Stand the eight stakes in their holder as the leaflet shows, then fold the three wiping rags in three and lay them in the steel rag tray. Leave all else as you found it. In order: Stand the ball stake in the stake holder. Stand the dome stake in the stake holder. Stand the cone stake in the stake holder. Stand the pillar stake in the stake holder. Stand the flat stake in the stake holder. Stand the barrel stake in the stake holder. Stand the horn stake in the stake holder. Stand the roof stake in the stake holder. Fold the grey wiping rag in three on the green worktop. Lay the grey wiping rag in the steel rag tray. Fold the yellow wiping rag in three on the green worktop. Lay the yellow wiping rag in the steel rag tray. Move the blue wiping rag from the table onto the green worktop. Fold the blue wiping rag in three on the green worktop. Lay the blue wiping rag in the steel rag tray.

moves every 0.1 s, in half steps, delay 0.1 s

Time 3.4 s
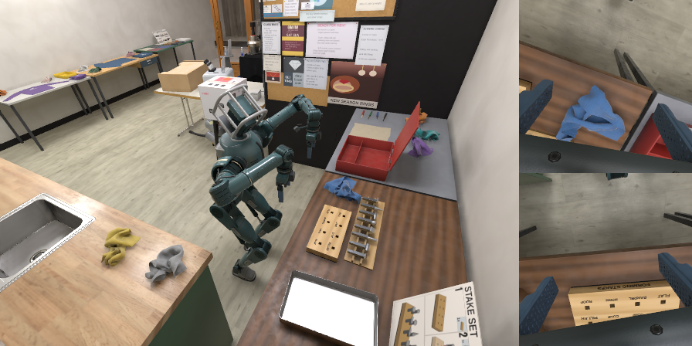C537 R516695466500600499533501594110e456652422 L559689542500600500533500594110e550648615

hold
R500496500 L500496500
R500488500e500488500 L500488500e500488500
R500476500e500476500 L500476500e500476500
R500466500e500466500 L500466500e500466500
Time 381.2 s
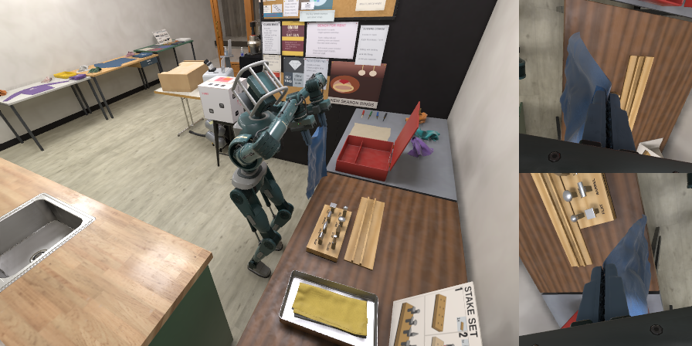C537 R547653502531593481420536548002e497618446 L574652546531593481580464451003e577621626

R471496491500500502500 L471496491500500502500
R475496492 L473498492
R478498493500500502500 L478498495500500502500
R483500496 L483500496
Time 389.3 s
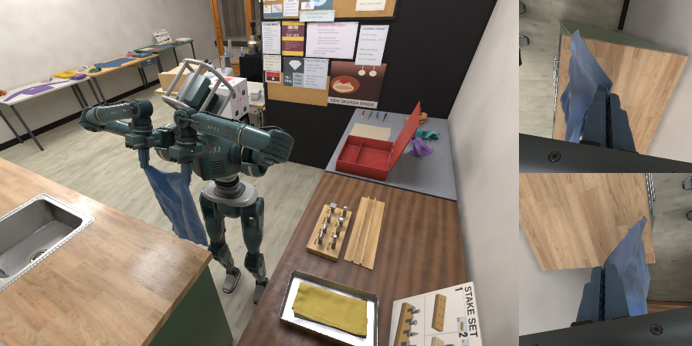C537 R383629436484594470544534583003e324597480 L428629412484594470456466417002e507593404

hold
hold
hold
hold
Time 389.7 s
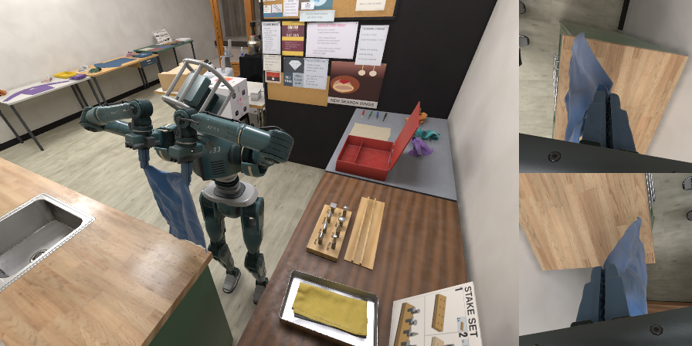C537 R383629436484594470544534583003e324597480 L428629412484594470456466417002e507593404

hold
hold
hold
hold
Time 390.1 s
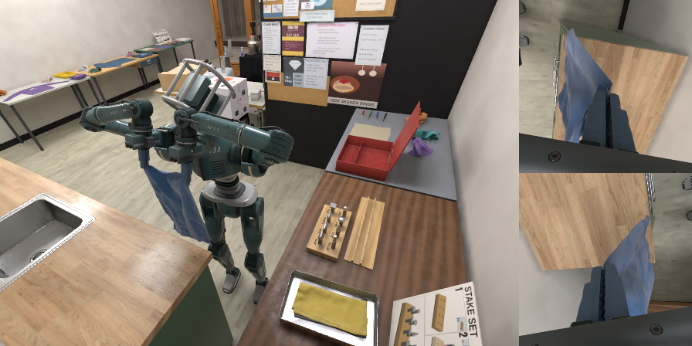C537 R383629436484594470544534583003e324597480 L428629412484594470456466417002e507593404

hold
hold
hold
hold
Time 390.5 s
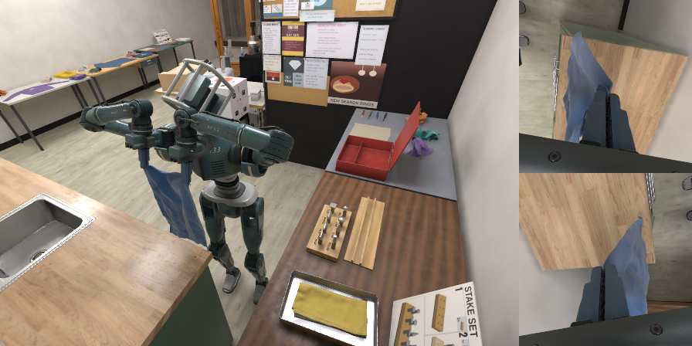C537 R383629436484594470544534583003e324597480 L428629412484594470456466417002e506593404

hold
hold
hold
hold
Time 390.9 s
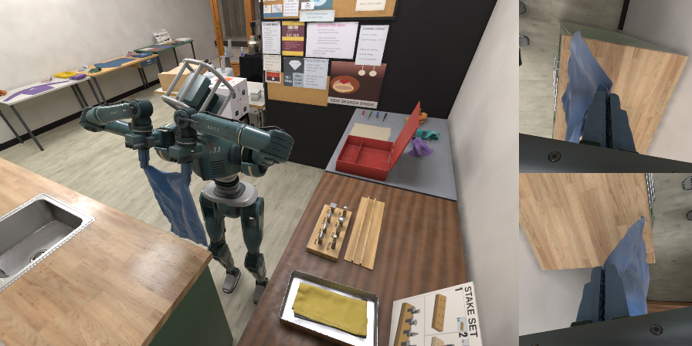C537 R383629436484594470544534583003e324597480 L428629412484594470456466417002e506593404

hold
hold
hold
hold
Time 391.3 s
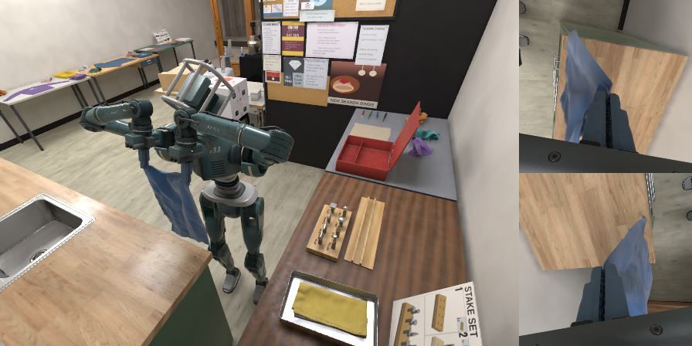C537 R383629436484594470544534583003e324597480 L428629412484594470456466417002e506593404

hold
hold
hold
hold
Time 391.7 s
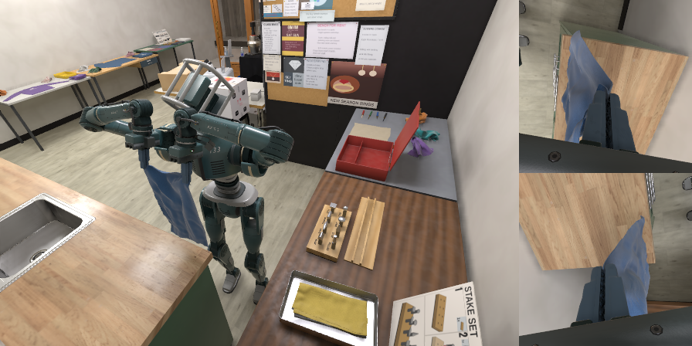C537 R383629436484594470544534583003e324597480 L428629412484594470456466417002e506593404

hold
R500504498 L501504498
R500508498 L503508495
R497512497 L504512493
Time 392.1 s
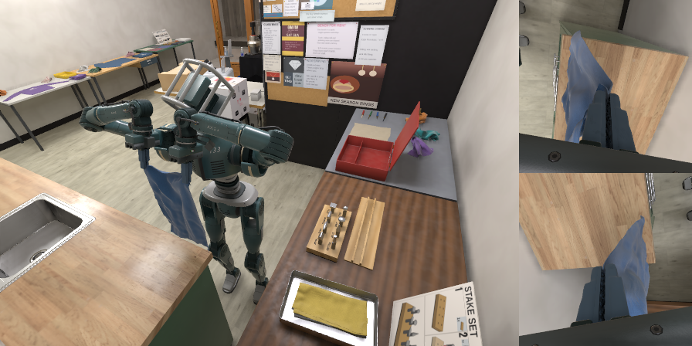C537 R383630436484594470544534583003e324597480 L429630412484594470456466417002e507594404

R497516495 L504514493
R497520495 L506518492500498500500
R499520494500498500500 L506520490
R499520494 L504520491
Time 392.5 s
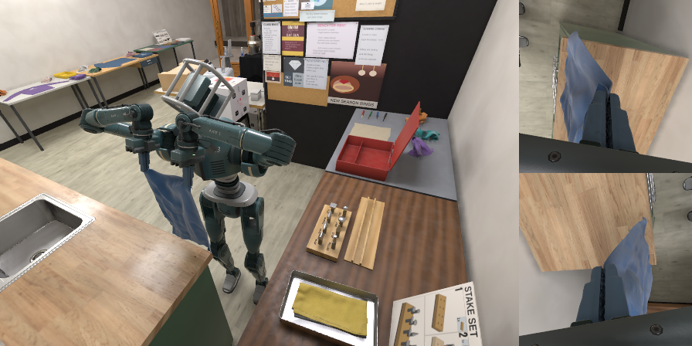C537 R382633435484594470544534583003e323598480 L430633410484594470456466417002e508596403

R497520495 L502520493
R497520495 L503520495502500500500
R499522496501500498500 L501520496
R500522498 L501522496
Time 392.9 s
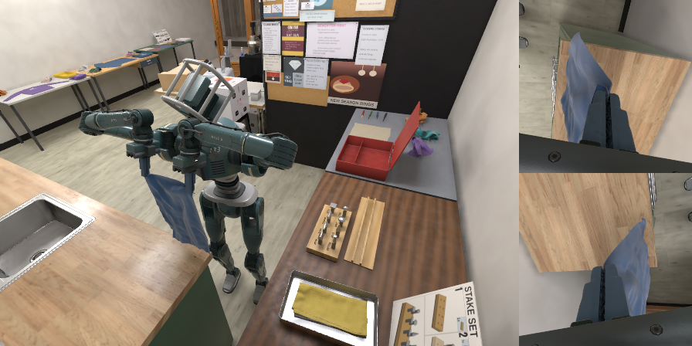C537 R382638434484594470544534583003e321601479 L430638409484594471456467416003e509599401

R498520499 L500522498
R498518499 L500518498501500498500
R500516498 L500516498
R500512498 L500512498
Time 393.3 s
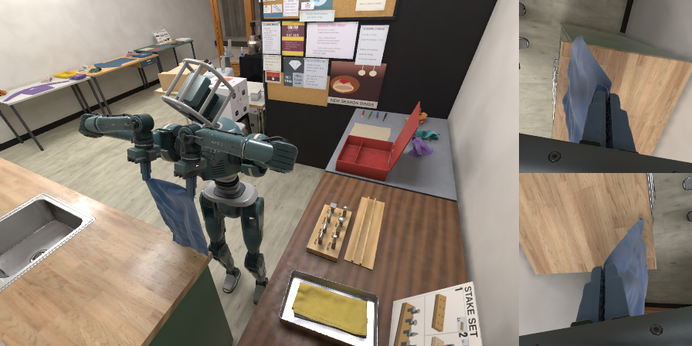C537 R382642434485594470544533584003e321603478 L430642408485595471456467416003e509600400

R500506498502500500500 L500508500
R500502500
L500500500
hold
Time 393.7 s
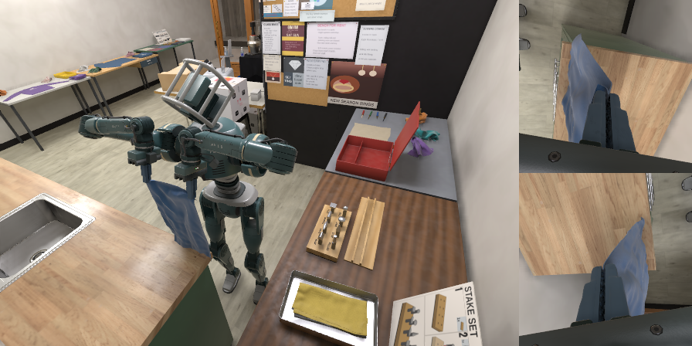C537 R382644433485595471544532584003e320604478 L430644408485595471456468416003e509601400

hold
hold
hold
hold
